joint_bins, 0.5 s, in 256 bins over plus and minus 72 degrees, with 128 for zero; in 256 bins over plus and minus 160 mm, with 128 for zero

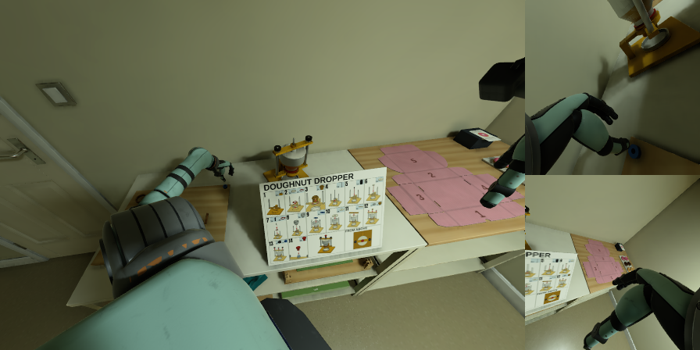R joints 137 46 -92 107 -110 92 -118, 405 10 482, 0 0 -100, 100 0 0, 81, tips 13 -10 103, 18 89 104, 3 90 105. L joints -18 48 34 86 78 -67 6, 290 661 83, 1 0 -100, -94 -35 -1, 35, tips 12 -16 105, 18 -64 106, 4 -64 105. Torso joints 320. Base. Head 52 41. Camera 71 69 655, 42 59 -69, 79 -61 -4

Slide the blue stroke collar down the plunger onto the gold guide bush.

128 128 128 128 128 128 128 255 128 128 128 128 128 128 128 128 128 128 125 128 119 133 134 110 112 128 128 128 128 128 128 128 128 128 128 128 128 128 128 128
